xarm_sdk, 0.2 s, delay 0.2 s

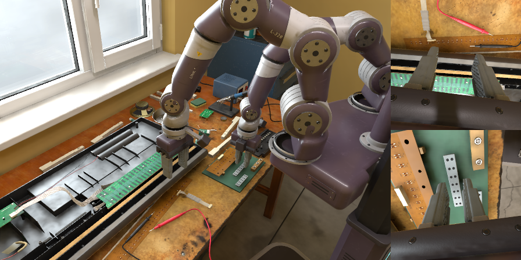R 301 91 806, 0 -1 -100, -96 -29 0, 23. L 285 401 948, 0 0 -100, -17 98 0, 50. Base. Camera -272 793 1553, 63 -52 -57, -62 -79 4
right.set_servo_cartesian([301.3, 90.7, 806.1, 179.8, -0.4, -73.1])
right.set_gripper_position(209)
left.set_servo_cartesian([285.5, 400.5, 947.8, -180.0, -0.2, -169.9])
left.set_gripper_position(455)
base.move(0.0, 0.0, 0.0)

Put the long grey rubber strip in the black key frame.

right.set_servo_cartesian([303.4, 93.7, 786.1, 180.0, 0.0, -74.0])
left.set_servo_cartesian([285.6, 400.6, 947.8, -180.0, -0.2, -169.9])
base.move(0.0, -0.1, 0.0)
